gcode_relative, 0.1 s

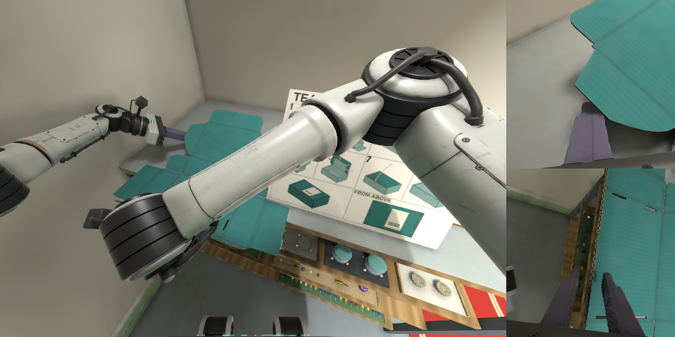R 328 145 836, 42 18 -89, 88 -31 36, 34. L 697 231 829, 39 -73 -56, -88 -47 0, 0. Base. Head 0 46. Camera 151 0 1224, 70 0 -72, 0 -100 0

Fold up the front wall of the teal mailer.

T1 G91 G1 X-3.0 Y-3.0 Z16.0
